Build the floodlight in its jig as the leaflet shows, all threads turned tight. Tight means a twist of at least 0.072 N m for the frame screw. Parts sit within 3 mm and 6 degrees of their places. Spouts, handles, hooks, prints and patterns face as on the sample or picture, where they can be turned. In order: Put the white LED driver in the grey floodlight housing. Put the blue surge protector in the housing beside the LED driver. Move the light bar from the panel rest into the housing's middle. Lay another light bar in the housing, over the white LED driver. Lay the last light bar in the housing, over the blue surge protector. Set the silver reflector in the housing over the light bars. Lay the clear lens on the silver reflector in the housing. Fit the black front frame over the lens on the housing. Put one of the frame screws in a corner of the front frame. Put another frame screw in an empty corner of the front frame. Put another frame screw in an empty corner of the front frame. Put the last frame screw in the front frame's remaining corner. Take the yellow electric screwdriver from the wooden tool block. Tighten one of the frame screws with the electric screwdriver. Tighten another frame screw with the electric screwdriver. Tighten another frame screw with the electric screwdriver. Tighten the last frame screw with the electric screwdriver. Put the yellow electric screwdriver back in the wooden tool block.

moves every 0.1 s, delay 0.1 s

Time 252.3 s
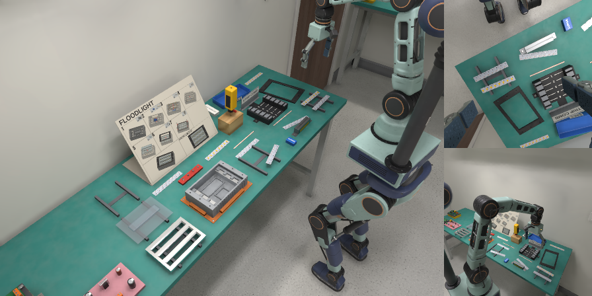C544 R601705606500600500423500436138e646606535

hold
B505499500
B516495500
B531490500
B543486500
B550484500
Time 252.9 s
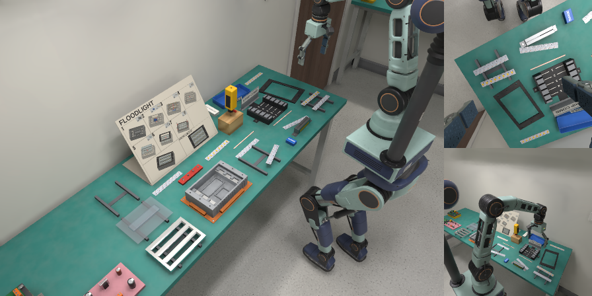C544 R598704614500600501423500436138e644606541

B551484501
B546486501
B537489500
B523493500
hold
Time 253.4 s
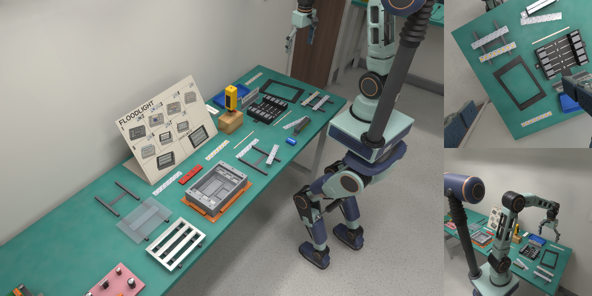C544 R587705639500600500423500436138e632606568

hold
hold
hold
hold
hold
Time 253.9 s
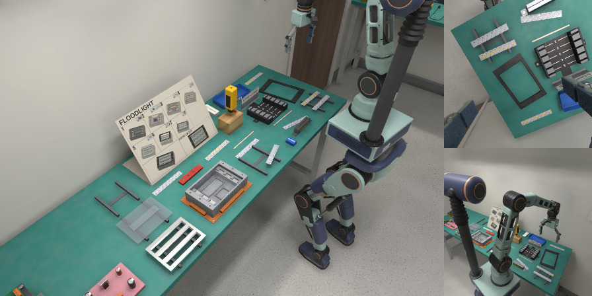C544 R587705638500600500423500436138e632606568

R491505498500496500468
R480512496501491501500
R469517494501486501500
R463519493501483501500
R459521493502482502500
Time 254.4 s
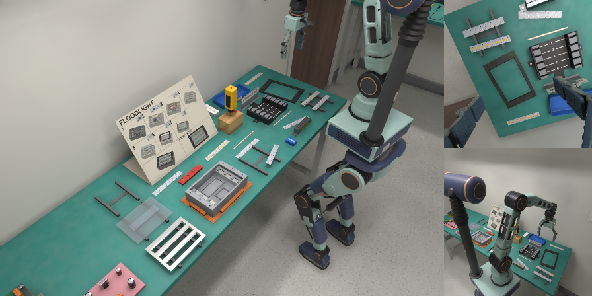C544 R575711636499600501437500422106e627608571

R458520493502481503500
R459519493501481503500
R459519493501481503500
R458519493501481503500
R457519492501482503500
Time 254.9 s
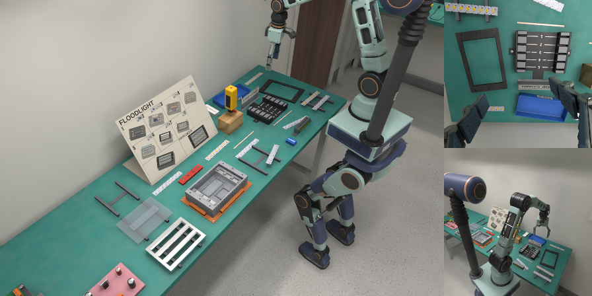C544 R555721632494600502465500406106e619612577

R458519492501482502500
R458519492501481503500
R458519492500481503500
R459519491500482503500
R459519491500482503500
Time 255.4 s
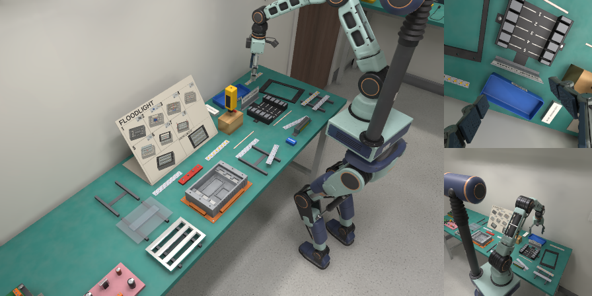C544 R529732627490599499503500400106e604624586

R459520491500481503500
R459521490500482503500
R460521490500482503500
R461521490500482503500
R461522489499482503500
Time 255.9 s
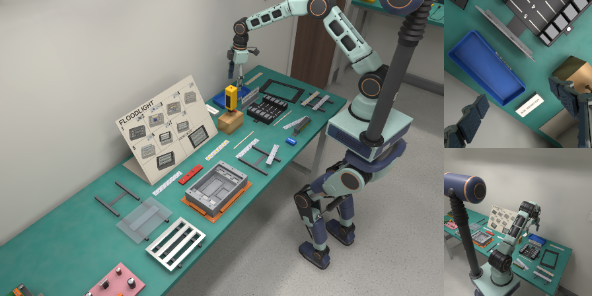C544 R509743621487599495535500406106e593636591

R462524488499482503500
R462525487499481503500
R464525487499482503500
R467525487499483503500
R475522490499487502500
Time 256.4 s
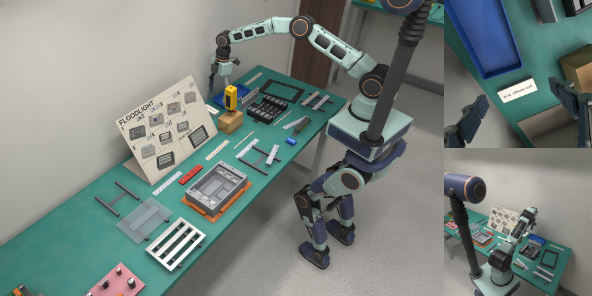C544 R488757613486598487567499426106e576664593

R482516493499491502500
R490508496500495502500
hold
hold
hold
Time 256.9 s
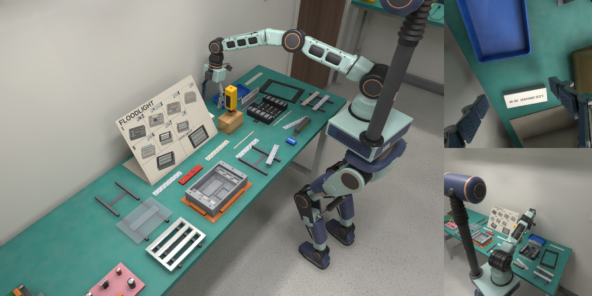C544 R483762611486598485574500432106e573672591

hold
R496500492498502502500
R491501484496503504500
R486501478494505506500
R484501476493506507500
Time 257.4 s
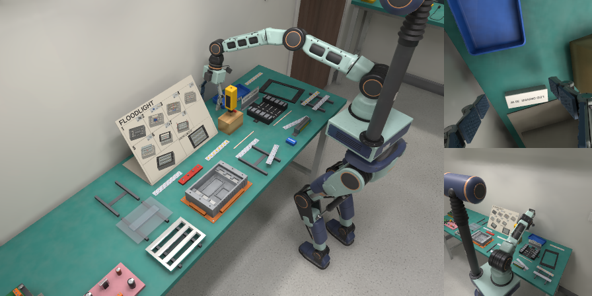C544 R479762605480596480570500429106e573670592

R486501478494505506500
R491500484496503504500
R495499492498502503500
R498499498
hold
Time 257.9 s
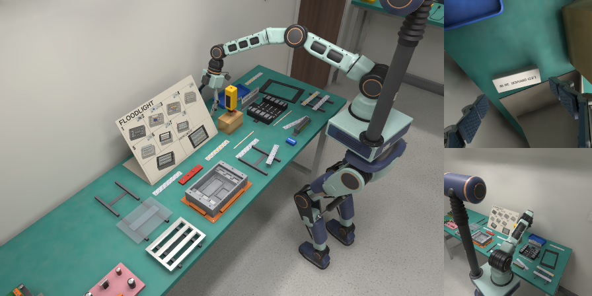C544 R475762598472593476566500425106e575668592

hold
R500508499
R499515499499499500500
R499518499
R500516499
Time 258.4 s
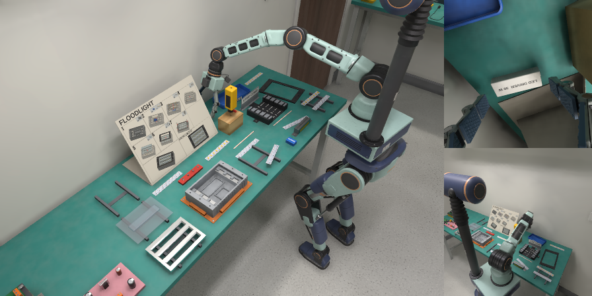C544 R475766598472593475567500425106e574670593

R500512500
R500509500
hold
hold
R500500501500501500460
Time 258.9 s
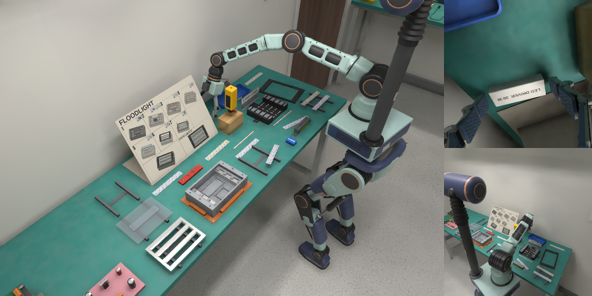C544 R475771598472593475567500426106e573674593

R500500501500500500460
R500500500500500500460
R500500500500500500460
R500500500500500500490
R500500500500500500490
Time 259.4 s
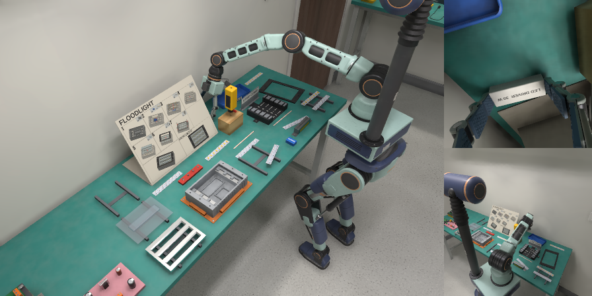C544 R475771598472593475567500425089e573674593

R500500500500500500490
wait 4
R500495500
R501488500
R503474504
R505462509
R507452512500502500500
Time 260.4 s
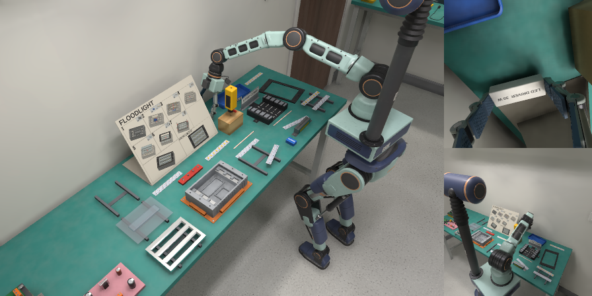C544 R476763599472593475566500425089e575668594

R509449512500505500500
R511447510500509500500
R511448505500513499500
R510447498500514499500
R510448489500514500500
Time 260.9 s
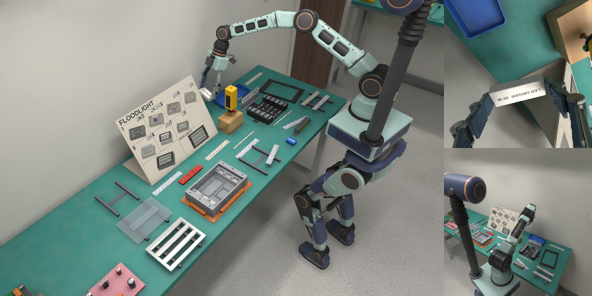C544 R481735604468593480553500415089e585646591

R510454478500514500500
R509461467500514499500
R507471457500514499500
R506480451500515500500
R504489448500514500500
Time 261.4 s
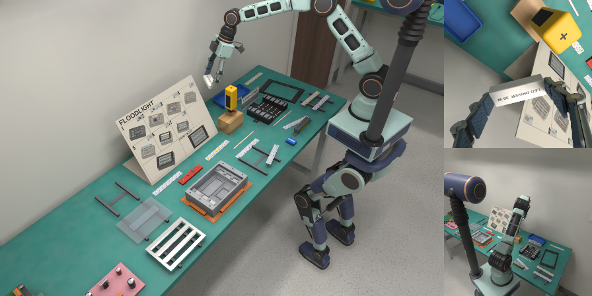C544 R486714587464593489529500404089e595625575

R503496448499514499500
R501502447499514499500
R501506446500514500500
R501510446500514500500
R501513447500515500500
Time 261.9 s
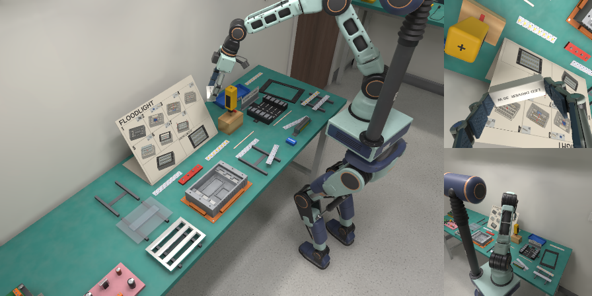C544 R487714561462593498505500400089e596619560

R500514449500515500500
R500516448500515500500
R500519449500514500500
R500520451500514500500
R500521452500514500500
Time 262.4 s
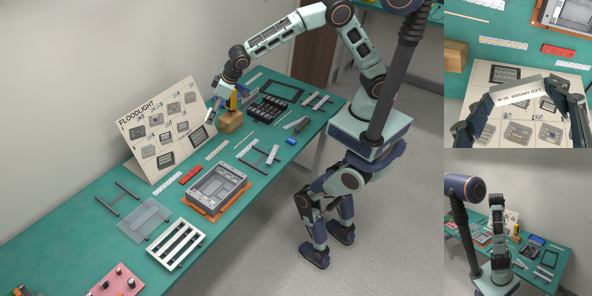C544 R488724530464593509475500403089e591622536

R500523452500514500500
R500525453500515501500
R500527453500515501500
R500527454500514501500
R501529454499514500500
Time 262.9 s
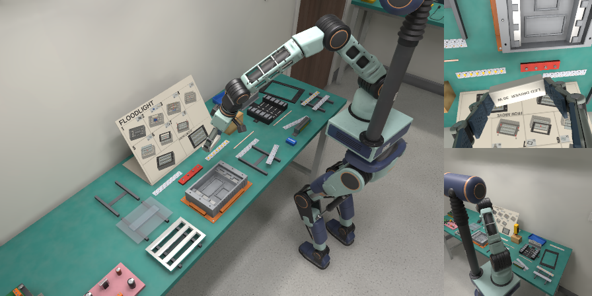C544 R488735506467593518452500412089e586631519

R502531457499511500500
R501531462500507501500
R501526471
R501520481
R501511492
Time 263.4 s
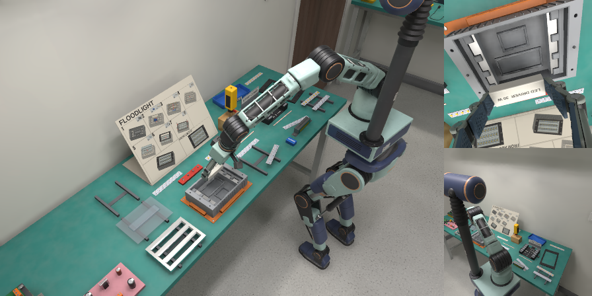C544 R489752484471593524437500422089e581648502

hold
hold
hold
hold
R498503498
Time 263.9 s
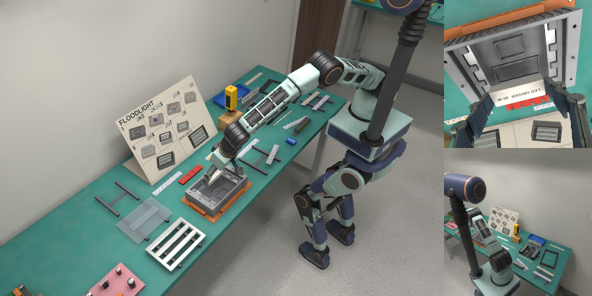C544 R489755482470593523437500422089e581650501

R497508497500501500500
R498516498
R499522499
R500523500
R500520500
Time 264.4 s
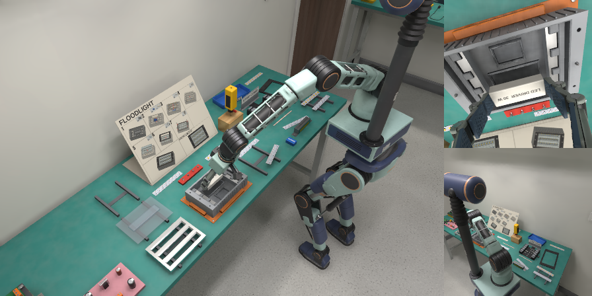C544 R488762481471593524437500423089e578657499

R500514500
R500510500
R500504500
hold
hold
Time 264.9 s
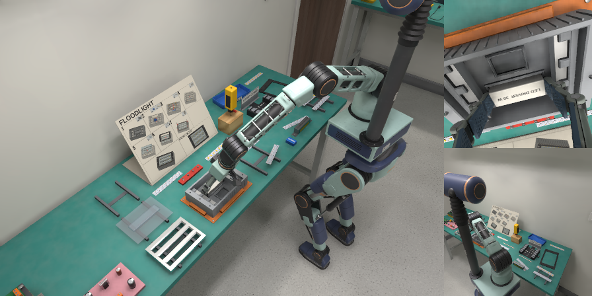C544 R488768482470593524437499423089e578659499

R501501500500500500510
R500501500500500500505
R500500500
hold
R500495500
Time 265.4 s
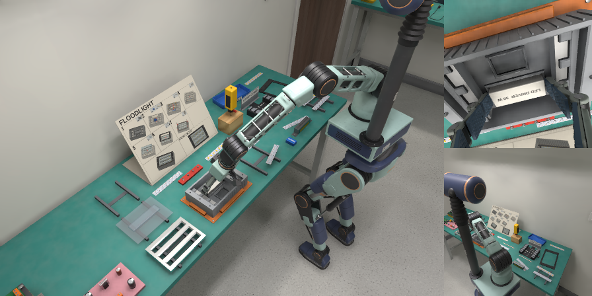C544 R488768482470593523437499423094e578659499

R500488499
R500481499
R501477500
R505478504500503499466
R512481509500507499500
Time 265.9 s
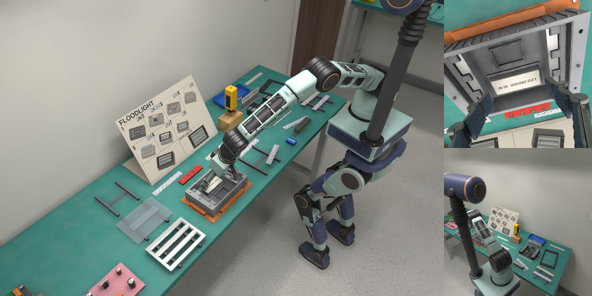C544 R489760482470593523436499423094e579655500

R521483515499512499500
R530484521499517498500
R535485526499519498500
R538487527499519498500
R538490527499519498500
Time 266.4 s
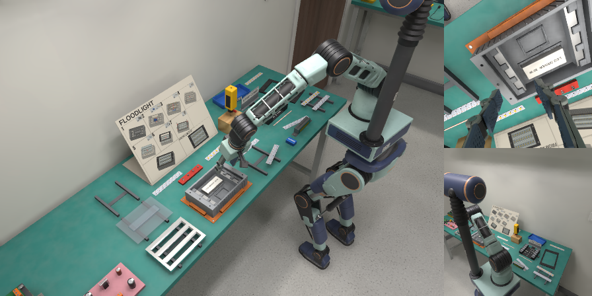C544 R505750494481594529416499446060e588639503

R538492527498520498500
R539494528498520499500
R538496528499519499500
R538498529499519498500
R538500529498520498500
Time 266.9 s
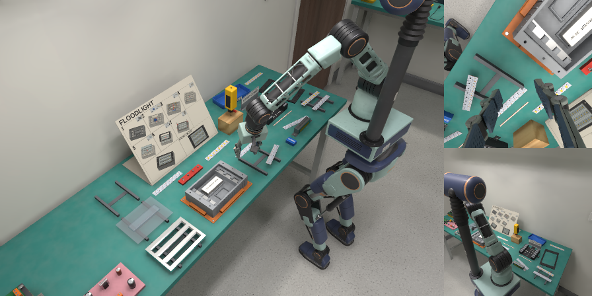C544 R526747509493595530402499479060e597626508

R538501529498520499500
R538503528498519499500
R538505529499519499500
R537506529499519500500
R536507528498519500500
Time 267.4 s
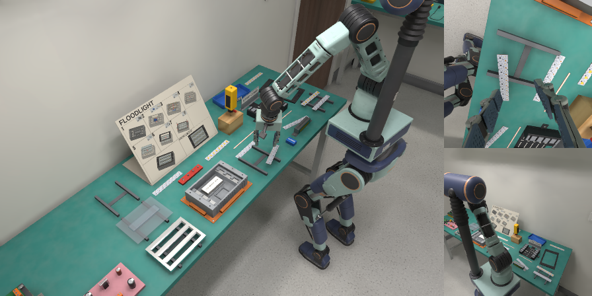C544 R544749524503596527401500512060e603620514

R536509529498519500500
R535512529498519500500
R535513528498519500500
R534514528499519500500
R532516528499519500500
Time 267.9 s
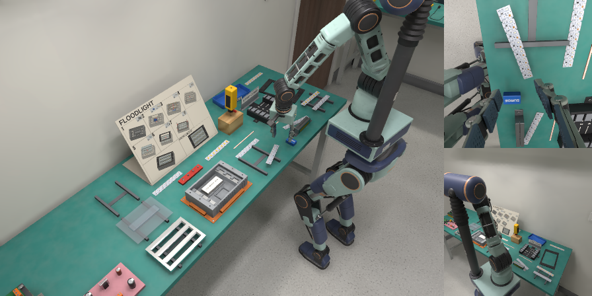C544 R563755540510597520412500547060e607615521

R528515524499516500500
R521512518499512501500
R513508511499507501500
R505503505500503500500
hold
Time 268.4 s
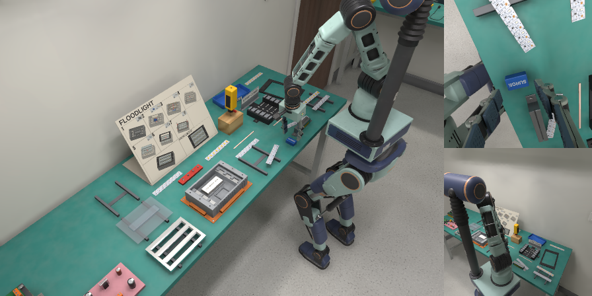C544 R575761550513598515425500566060e604615526

hold
hold
R500508499
R500516499
R499517500
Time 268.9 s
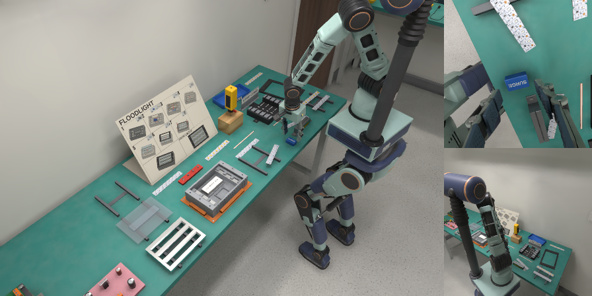C544 R575765550514598516425500566060e601617525

R499515500
R500511500
R501508500
hold
hold
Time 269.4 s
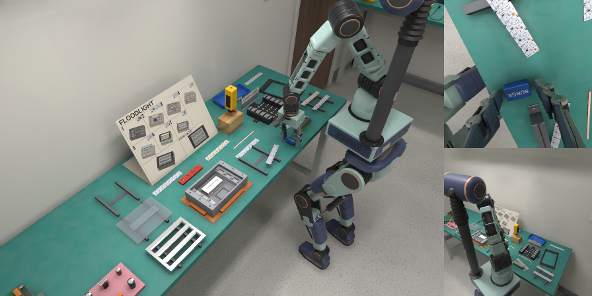C544 R575770550514598516425500566060e596621524

R500500500
R500500500500500500460
R500500500500500499460
R500500500500500500460
R500500500500500500460
R500500500500500500490
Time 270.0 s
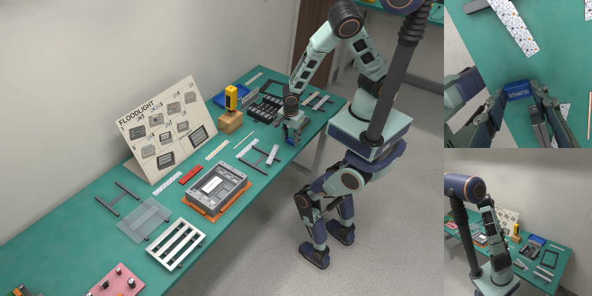C544 R575770550514598516425500566043e596621524

R500501500500500500490
R500500500500500500490
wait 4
R500496500
R499489499500499500500
R495478496500493500500
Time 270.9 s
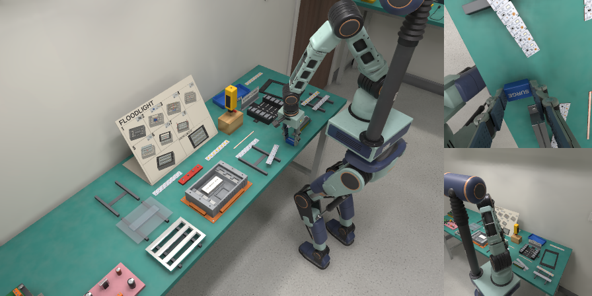C544 R575770550514598516425500566043e597620524

R489469492500487500500
R481468484500484500500
R473471478500482500500
R469477474500481500500
R466480471500481500500
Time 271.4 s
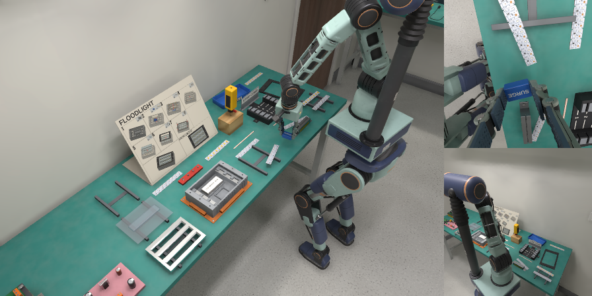C544 R565753542509598519410500543043e610613524

R466484470500482500500
R466488470500482500500
R465490469500481500500
R464491468500481500500
R465493468499481500500
